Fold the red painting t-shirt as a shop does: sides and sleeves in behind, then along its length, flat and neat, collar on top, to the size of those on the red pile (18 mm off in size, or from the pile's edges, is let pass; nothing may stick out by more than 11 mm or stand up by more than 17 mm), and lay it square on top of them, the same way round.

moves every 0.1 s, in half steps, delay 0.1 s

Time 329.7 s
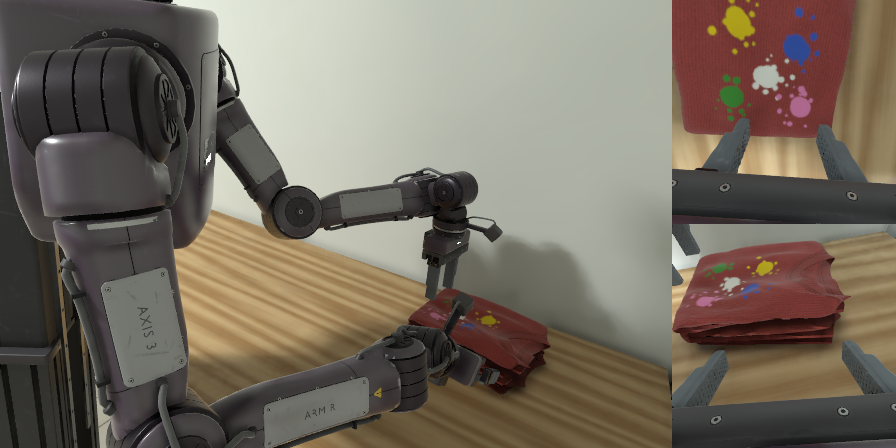C521 R571624429554550567577501437110e470590337 L568615472505600496436500423070e487576456

L523464489495500495510
L525464488495500495500
L527464488495500493506
L525466488495500493500
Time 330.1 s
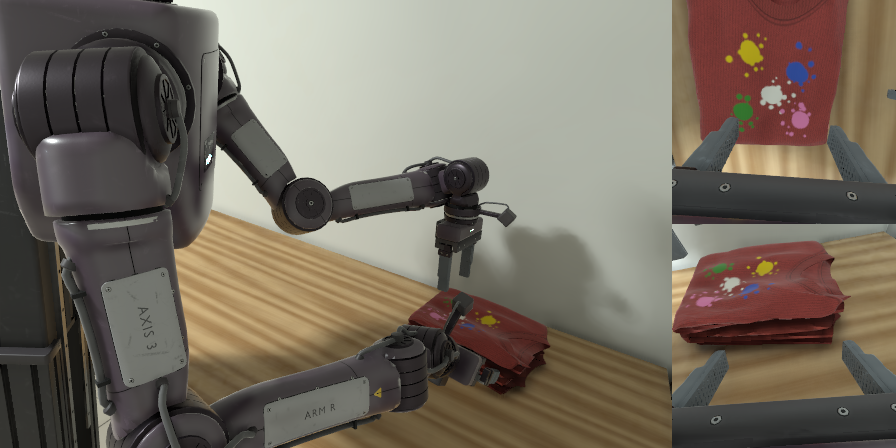C521 R571624429554550567577501437110e470590337 L573608470509599492437500423091e492571455

L522468487495500495506
L522468487495500495500
L525468488495500495504
L525468488495500495500
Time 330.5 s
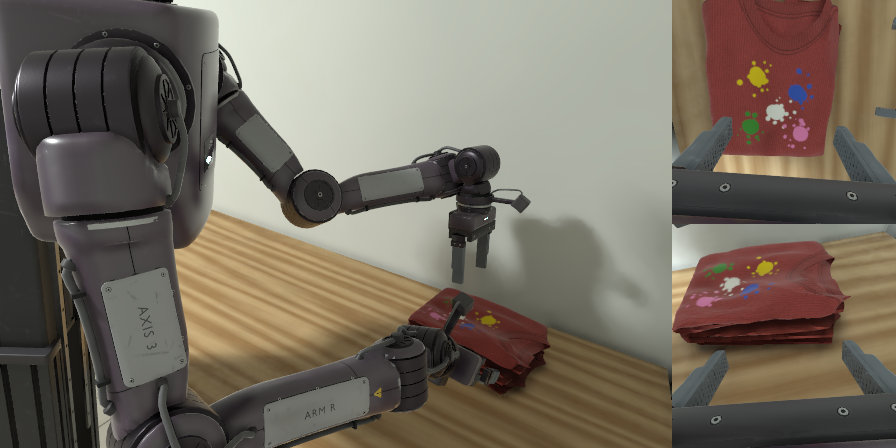C521 R571624429554550567577501437110e470590337 L579601467513598488436499423102e495567455

L525468488497500492504
L524470486495500493500
L526470486495500493503
L525472488495500495500
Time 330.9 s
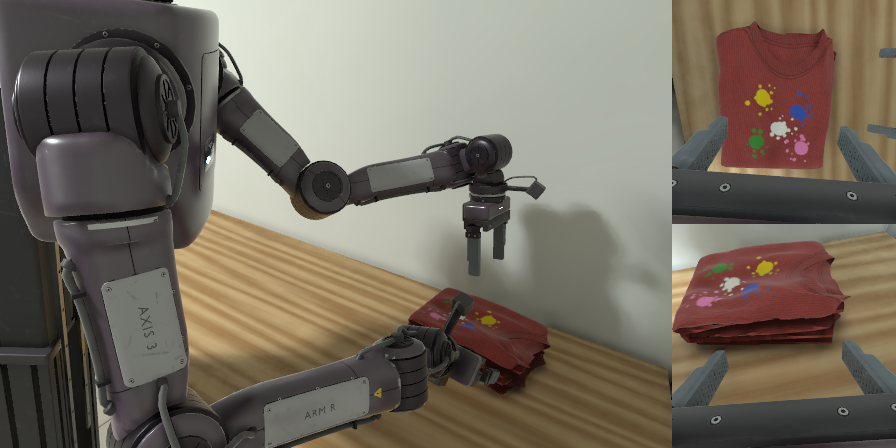C521 R571624429554550567577501437110e470590337 L586594464518597485436500423109e499563456

L523474489495500495500e519474522
L519478489495500495500
L515482492497500494500
L511486492497500496500
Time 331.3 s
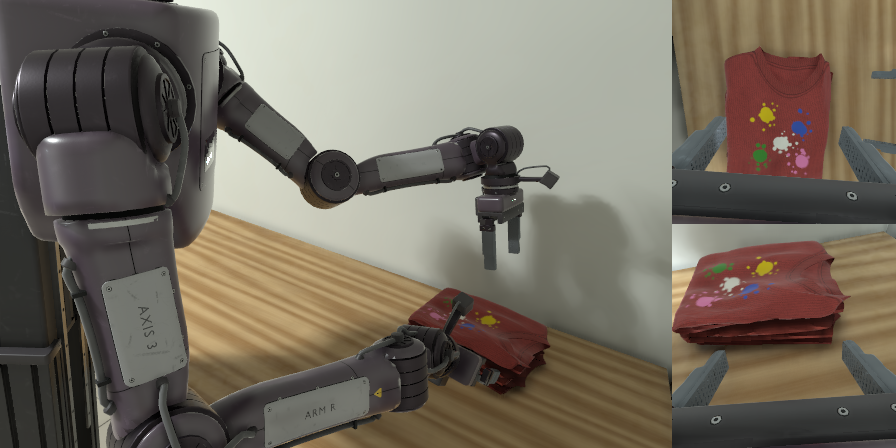C521 R571624429554550567577501437110e470590337 L591590462522596481436499423109e502559459

L507488495497500496500
hold
hold
hold
L493500495
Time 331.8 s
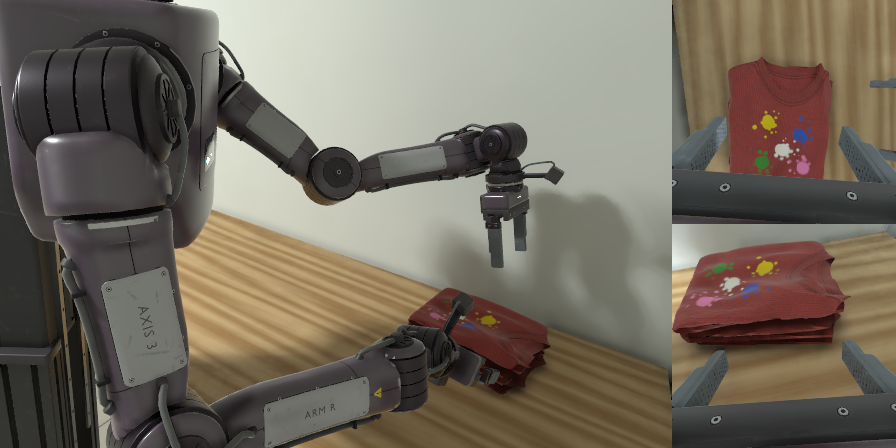C521 R571624429554550567577501437110e470590337 L593588461524595480436500423109e503558460

L492502489502500502500
L489508481503500504500
L487514478503500504500
L485516478503500504500
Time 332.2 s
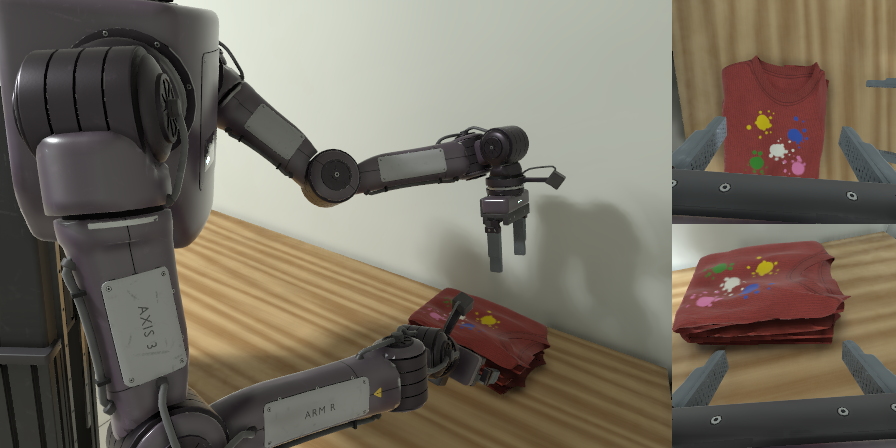C521 R571624429554550567577501437110e470590337 L592590458522596482436500423109e502558459

L487516478503500504500
L487518480503500504500
L487522482505500503500
L489522481
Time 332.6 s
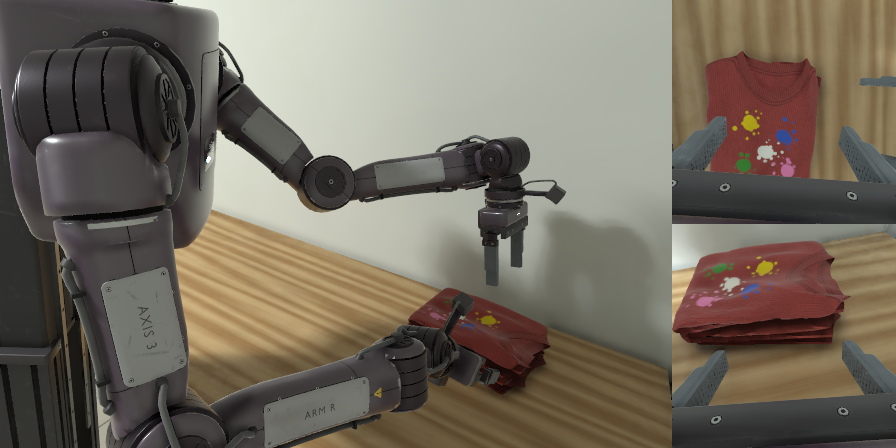C521 R571624429554550567577501437110e470590337 L590594453519597484436500423109e501561457

L490522483502500502500
L490524485503500504500
L490524487503500504500e504496518
L492518489e506494517
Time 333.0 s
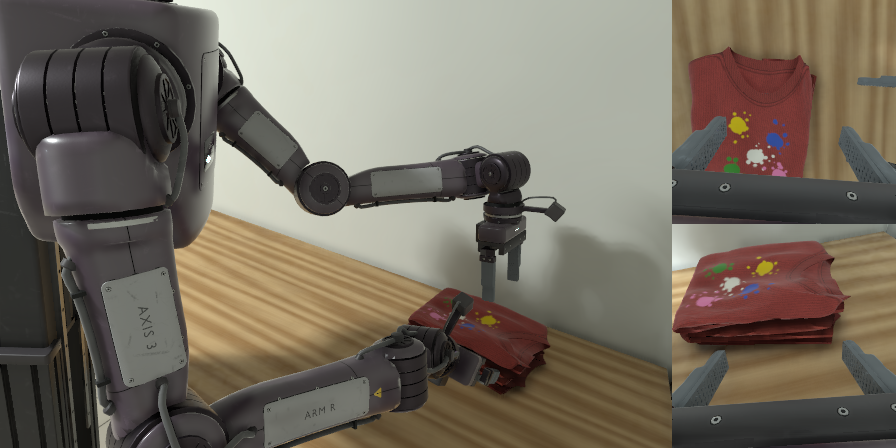C521 R571624429554550567577501437110e470590337 L588601449517598487437500423109e499563458

L493510495500500502500e506494513
L495504497
hold
hold
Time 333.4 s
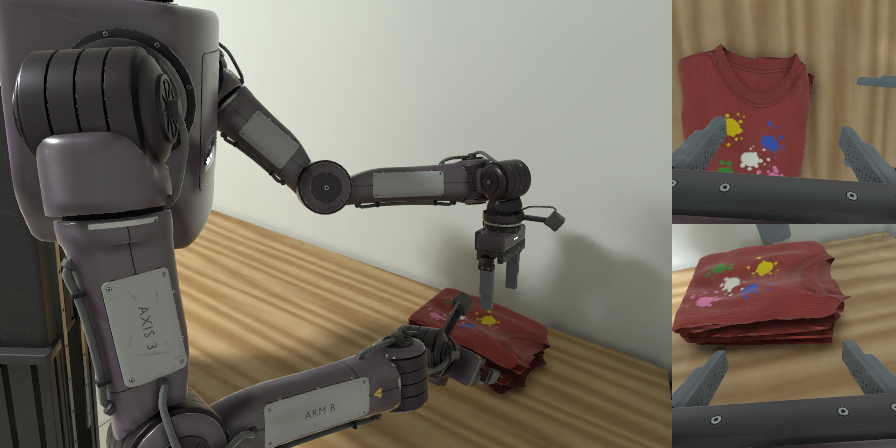C521 R571624429554550567577501437110e470590337 L588603448516598487437500423109e500562459

L496502501502500500486
L496508501502500500470
L498512500502500502500
L500514500503500504460
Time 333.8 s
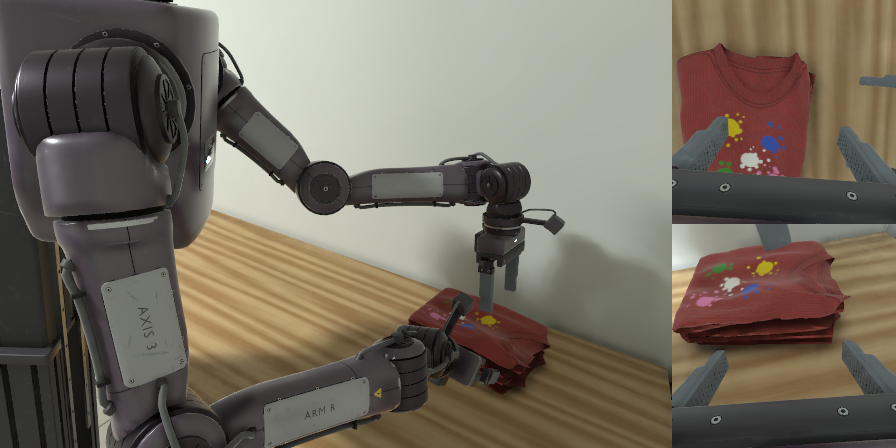C521 R571624429554550567577501437110e470590337 L588604448515598488437500423098e500563460

L500514500503500504471
L498516500503500504468
L498516500503500504500e511484519
L498516500503500504481e513482518
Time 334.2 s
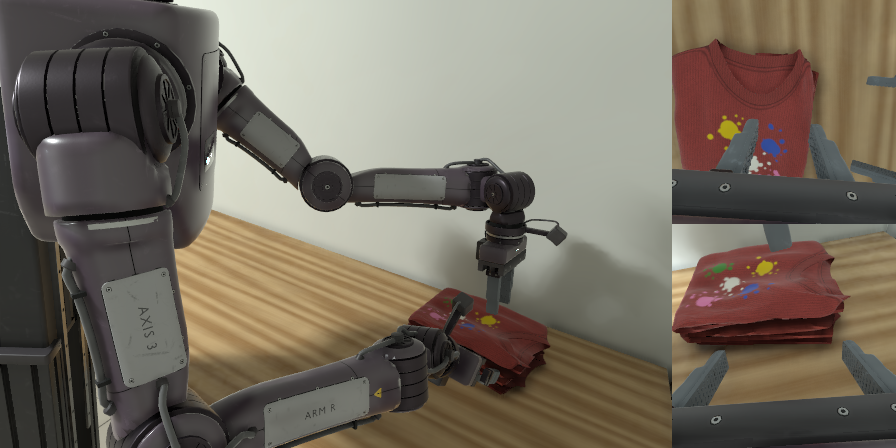C521 R571624429554550567577501437110e470590337 L588608448512599490437500423044e501561463

L498516500505500503500e510482517
L496518501505500503489e510484513
L498516500503500504500e510484511
L498518500503500504496e512482510
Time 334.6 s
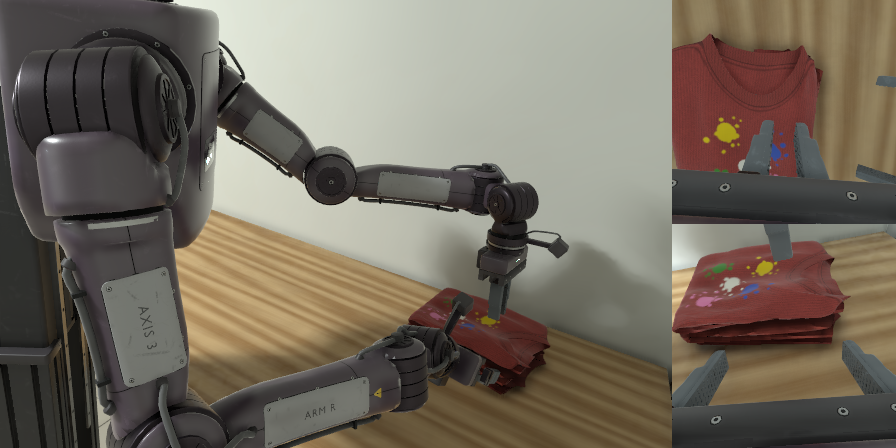C521 R571624429554550567577501437110e470590337 L589613448509599493437500423020e503558466

L498516498e511480509
L496516501502500502500e509482507
L496516501503500504500e508482503
L496516501e510482501
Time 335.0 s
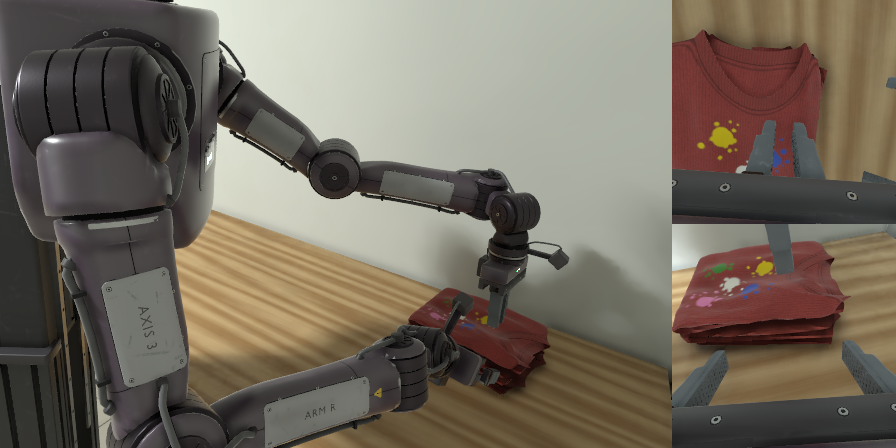C521 R571624429554550567577501437110e470590337 L589617448507600495437500423016e504555467

L498514498502500502500e508486499
L496514499502500502497e506490497
L496514499e506490497
L496512501e508486499
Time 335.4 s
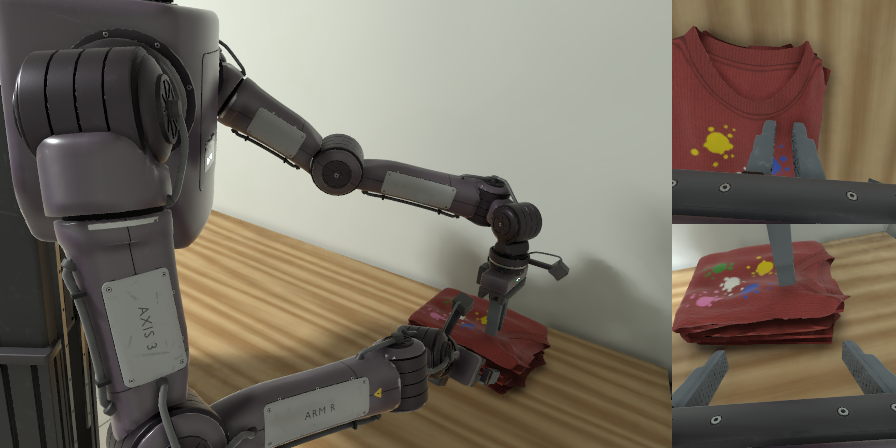C521 R571624429554550567577501437110e470590337 L589621448505600497437500423016e505553467

L496512501500500500500
L496512501
L494512499
L493510497
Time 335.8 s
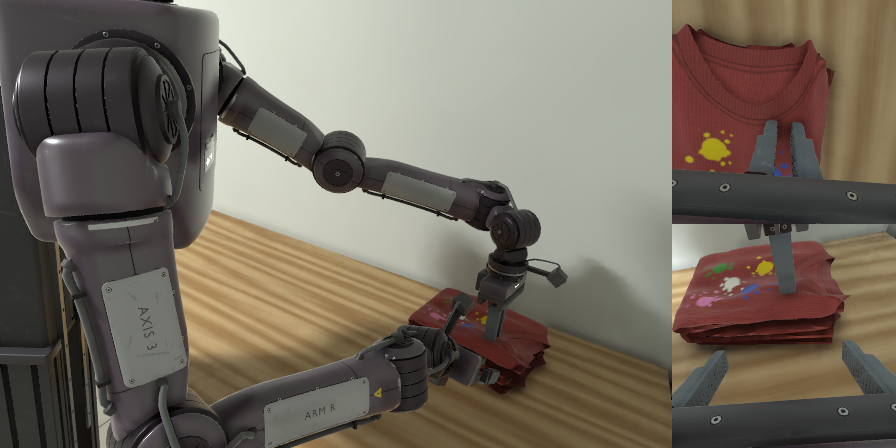C521 R571624429554550567577501437110e470590337 L589624448505600497437500423013e506552467

L493510497
L494510499
L494510499
L493508497
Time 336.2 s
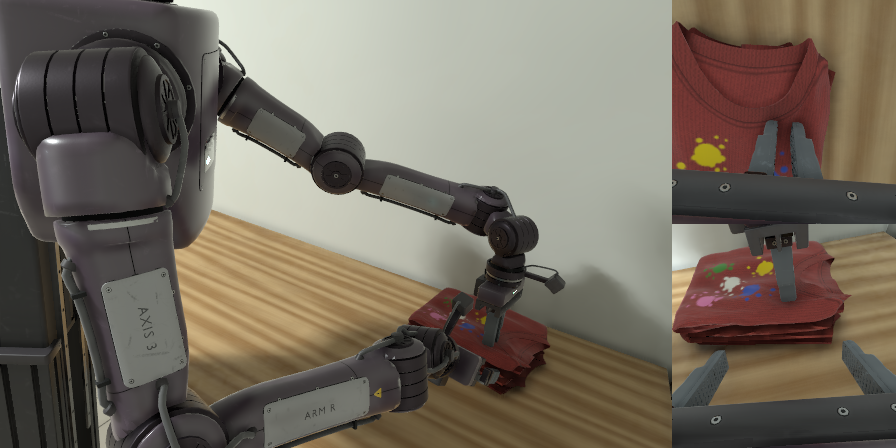C521 R571624429554550567577501437110e470590337 L589627448504600497437500423013e506553467

L493506497
L494504499
L494504499
L494504499
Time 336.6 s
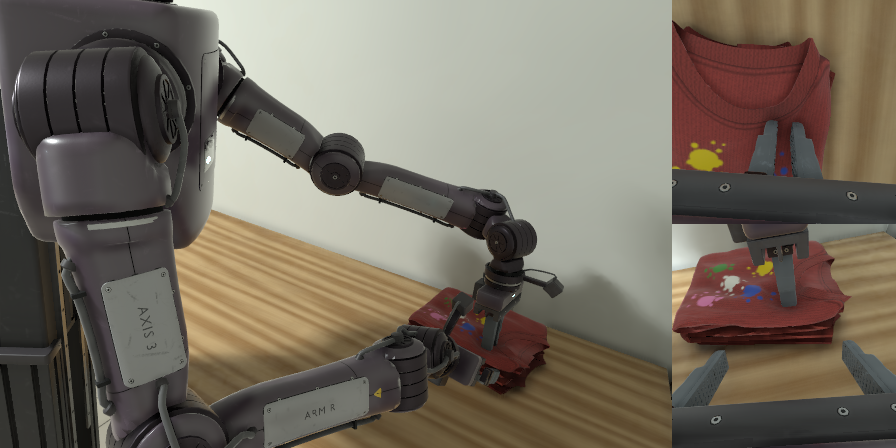C521 R570624429554550567577501437110e470590337 L589629447505600497437500423013e506553467

hold
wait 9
L494498499500500502500
L492494499
L492486499
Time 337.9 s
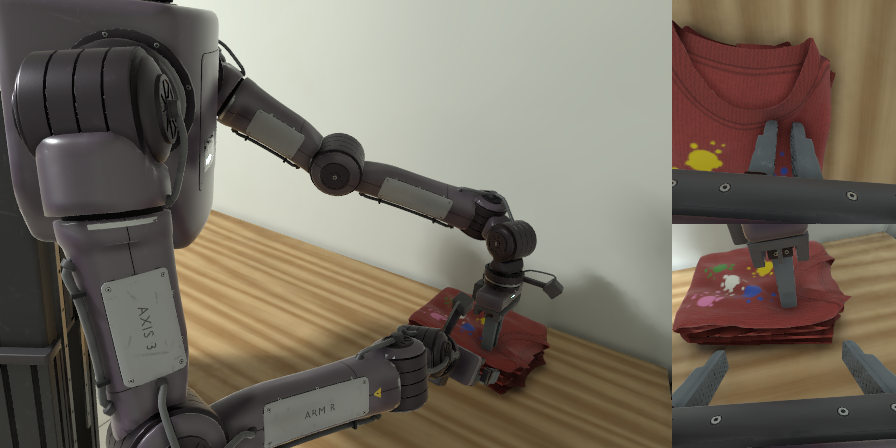C521 R571624429554550567577501437110e470590337 L589629447504600497437500423013e506553466

L494478501
L496468501
L496462501500500498503
L496460503
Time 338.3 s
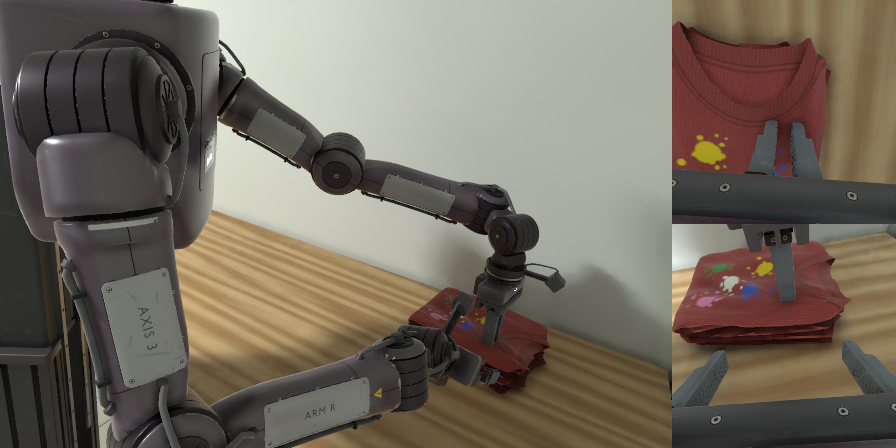C521 R571624429554550567577501437110e470590337 L588625447504600497437500423013e506553467

L497460505498500498515
L499458504495500497500
L497462508495500497520
L499462510495500497500
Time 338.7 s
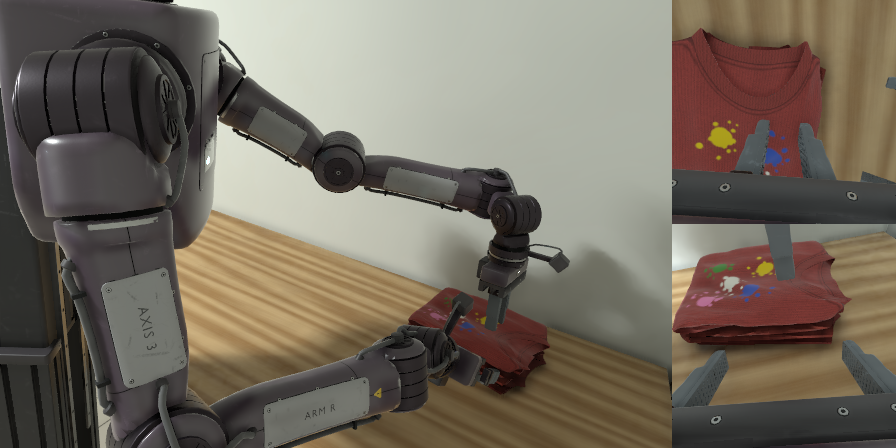C521 R571624429554550567577501437110e470590337 L589616448506600495437500423028e506552468

L500460512495500495521
L500460512495500493500
L500462514495500495516
L500462514495500495500
